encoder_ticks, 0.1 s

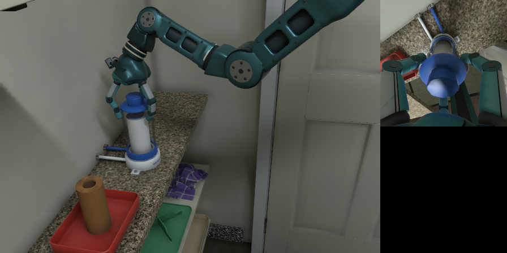R joints 1 37 77 29 -86 137, 613 40 169, -1 0 -100, -68 -73 1, 79, tips 0 -49 152, 41 24 152, -41 24 152. Torso joints 803. Base. Camera 60 717 608, 43 -75 -50, -88 -47 -5
2064,2469,2921,2375,1073,3604,79,0,-49,152,41,24,152,-41,24,152,803,0,0,2048

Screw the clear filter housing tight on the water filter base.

2029,2433,2993,2192,1151,3898,64,0,-39,151,29,16,150,-29,16,150,803,0,0,2048
